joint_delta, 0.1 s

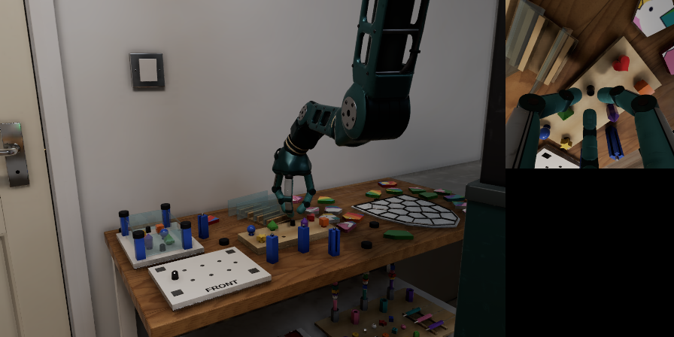R joints 26 7 84 24 -58 141, 452 -142 61, 0 1 -100, -100 -10 0, 24, tips 0 -20 152, 17 10 153, -18 10 153. Torso joints 806. Base. Camera -234 516 381, 77 -60 -22, -62 -78 -3

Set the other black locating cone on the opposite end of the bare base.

R500499490503512493501t500500500i500500500m500500500
